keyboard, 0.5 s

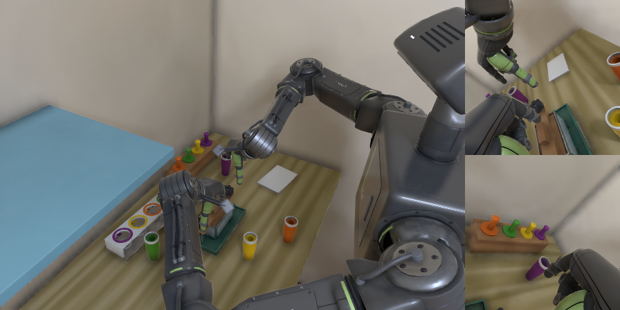R 36 644 849, -6 99 16, -30 -17 94, 62, tips 15 -6 125, 15 99 125, 6 44 74, -10 40 66, -22 40 59. L -18 657 671, 6 99 15, -42 16 -90, 62, tips 15 6 124, 15 -99 126, 6 -43 74, -10 -40 66, -21 -39 59. Base. Camera 817, 3 58 82, 100 -5 0

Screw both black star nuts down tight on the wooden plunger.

R> d13 r28 w6 i4 q10 j2 x1 L> d21 r18 s21 i4 q10 l2 x1
